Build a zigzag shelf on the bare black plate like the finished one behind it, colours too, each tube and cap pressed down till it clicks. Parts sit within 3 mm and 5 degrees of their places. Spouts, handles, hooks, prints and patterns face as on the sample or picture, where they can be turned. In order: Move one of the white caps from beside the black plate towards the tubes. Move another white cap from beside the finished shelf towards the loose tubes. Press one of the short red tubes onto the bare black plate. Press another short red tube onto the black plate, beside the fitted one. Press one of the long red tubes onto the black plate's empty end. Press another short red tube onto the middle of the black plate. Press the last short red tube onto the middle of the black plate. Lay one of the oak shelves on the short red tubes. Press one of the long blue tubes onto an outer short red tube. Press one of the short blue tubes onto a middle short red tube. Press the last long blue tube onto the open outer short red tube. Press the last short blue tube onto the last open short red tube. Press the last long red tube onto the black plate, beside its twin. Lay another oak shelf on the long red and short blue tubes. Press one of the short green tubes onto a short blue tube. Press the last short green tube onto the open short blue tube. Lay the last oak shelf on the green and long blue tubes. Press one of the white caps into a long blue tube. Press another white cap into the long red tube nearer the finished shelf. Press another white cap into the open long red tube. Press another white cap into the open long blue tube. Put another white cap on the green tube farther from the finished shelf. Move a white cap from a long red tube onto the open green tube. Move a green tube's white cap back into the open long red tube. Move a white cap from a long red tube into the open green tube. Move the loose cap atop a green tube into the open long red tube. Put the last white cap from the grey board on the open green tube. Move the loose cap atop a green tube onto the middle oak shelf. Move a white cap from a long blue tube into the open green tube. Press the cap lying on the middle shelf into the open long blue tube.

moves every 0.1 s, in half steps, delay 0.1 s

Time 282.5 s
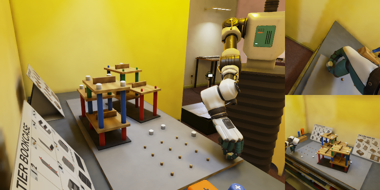C517 R585609404500600500541500409012t515532624i524561626m506557624r491540560l479539554e613539489

R501460503t502518494i498489496m499492497r500501498l500501498
R494448508i498488496
R476436524t502519494r499501499l500501499
R457430539t502519493r499501499l500501499
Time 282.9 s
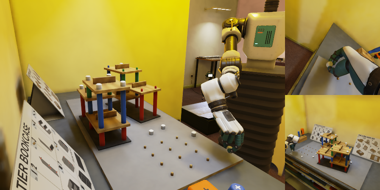C517 R583601405500600499541499409012t515532624i524561626m506557625r491541557l479540552e615542491

R442438551501500498500t502521492i498487495m500492496
R432450557t503523491i497486494m500491495r500502499l500501499
R426460563m500491496
R427464566
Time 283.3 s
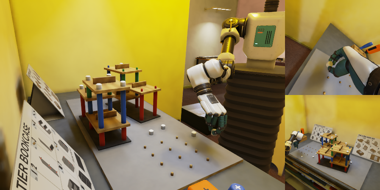C517 R570589416500600499541499409011t515533624i524561625m506556624r490542556l478542551e609546497

R426466567502502501500i498485495
R426468567
R428468568
R428468568
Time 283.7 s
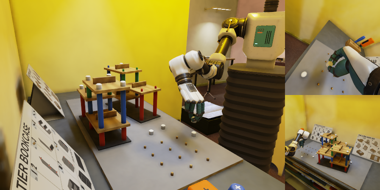C517 R553583431500600500540500408011t516533624i524562626m506556625r490543556l478542551e598547505

R427470570500502500500
R426468572
R428468573501502498500
R430468574
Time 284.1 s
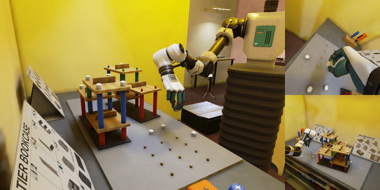C517 R537577446500600500539500408011t516533624i524562626m506556625r490543556l478542551e586545515

R432470573503502499500
R434468574500504500500t502521492
R436466575500504500500
R434468578501504498500
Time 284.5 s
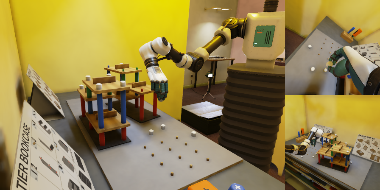C517 R522571461501600500537500407011t516533624i524562626m506556625r490543556l478542551e575539524

R437470578499504497500
R439470578499504497500
R449472572498504499500
R459476560498504499500
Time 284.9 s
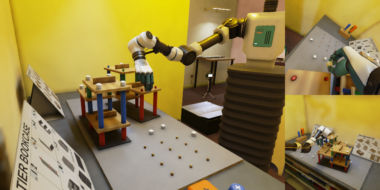C517 R507565478503600500535499406011t516533624i524562626m506556625r490543556l478542551e566531532

R474484545
R485488528500502500500
R495494513
hold
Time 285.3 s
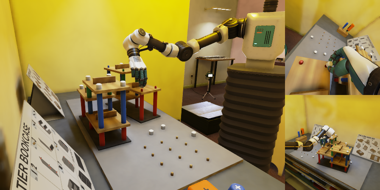C517 R501562486503600499533498406011t516533624i524562626m506556625r490543556l478542551e562525536

hold
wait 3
R506496501i497484494m500492496
R508496502
hold
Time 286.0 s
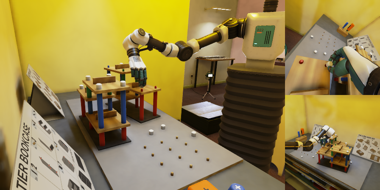C517 R501562486503600499533498406011t516533624i524562625m507556625r490543556l478542551e562525536

hold
R504494500
hold
R504496500
R504498500
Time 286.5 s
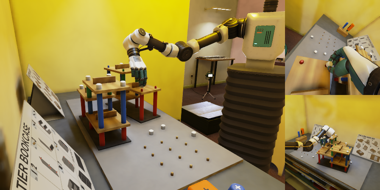C517 R502562486503600499533498406011t516533624i524561625m507557625r490543556l478542551e562525537

R505500498503500499500
R505506498
R504512500
R504514502
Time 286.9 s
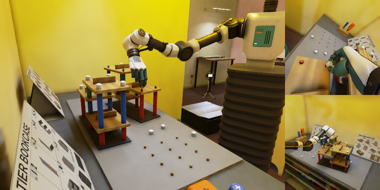C517 R502563486504600500533499406011t516533624i524561625m507557625r490543556l478542551e562525535

R504512502
hold
hold
hold
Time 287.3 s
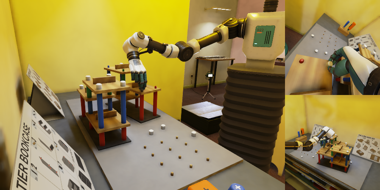C517 R502567486504600500533499406011t516533624i524561625m507557625r490543556l478542551e563525535

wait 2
R505498503t501511496i498492497m499496498
Rt500499500i500499500m500499500
R504498500t500498500i500502500m500502500
Rt500497500i500504500m501504500
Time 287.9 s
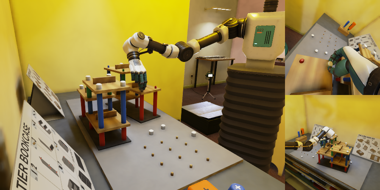C517 R502567486504600500533499406013t516531624i524562626m506557625r490543556l478542551e563526535

Rt500493500i500508500m500512500r500499502l500499501
R506494501t500493500m500512500r500497503l501498505
R508486502500500504500t500496501i500503500m500507501r500498506l500499504
R512478502498500508500t499505501i499493500m500496501r500499508l501498507
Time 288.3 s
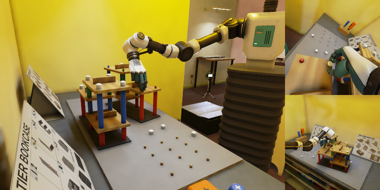C517 R502567486504600500533499406028t516525624i524570626m507568625r490541558l478541552e563525535

R512478504i499493499m500495500
R506486505t500507500i500493500m499494500r500500504
R503492504t500506500i500494500m500494500l500500501
Rt500505500m500494500
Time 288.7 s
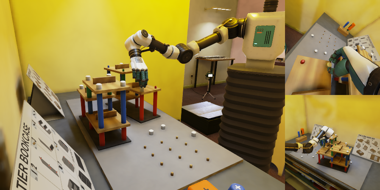C517 R502564486500600500533500406019t515530625i524563625m507564626r490540566l479539559e563529539

Rt500505500i500494500m500494500
Rt500506500i500494500m500494500
Rt500506500i500494500m500494500
R505498503t500506499i500494499m500494499
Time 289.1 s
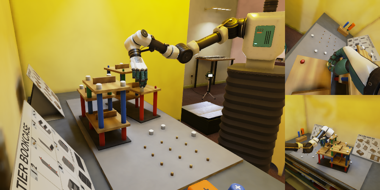C517 R502564486501600500533499406005t515536625i524556626m506557626r490540566l479539559e563528539

R504502502i499496499m500497499
R504508500t501514495i498492497m499493496r500500498l500501499
R504516500t503524489i497488495m499489494r500500497l501500497
R504526502t503526487i497487494m499488493r500500497l501501497
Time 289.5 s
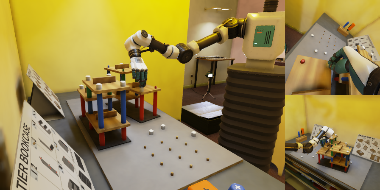C517 R502564486501600499533499406000t515542624i523550625m506551625r490540566l479539559e563528539

R503532504t502518492i497492496m499492496r500500497
R505538503503500499500t501512495i497496498m499496498r500500497l500500498
R505536498t501505498i497500500m500499500l500500498
Rt501504499m500500501r500501499
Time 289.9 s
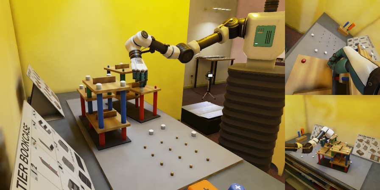C517 R503565487499600499533499405000t514544623i524548624m506548623r490540562l479540556e563529539

R499536497l500501500
R497534496t502505499i500501501r500501501l500500501
R497520496t502500500i501505502m501505502r500500502l500500502
R497506496t501491501i501512502m501512503l501499503
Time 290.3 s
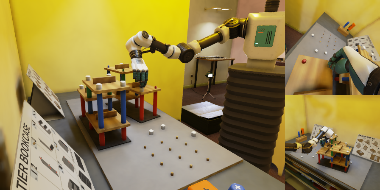C517 R503565487499600499533499406000t514543623i523547624m506548623r490541561l479540555e563528538

R498498495t501486500i501516501m501516502r500500502l501499503
R503490490t501486500i501517501m500517502r500500502
Rt500492500i501518501m500515502l500500502
Ri499507501m500506501r499500502
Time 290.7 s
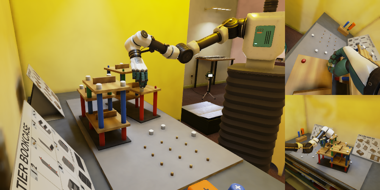C517 R502565487500600500533500405016t515531624i524561625m506563625r491541564l479539558e563529538

Ri499501500m500500501
R505496503m500497500
R503502504
R504508502
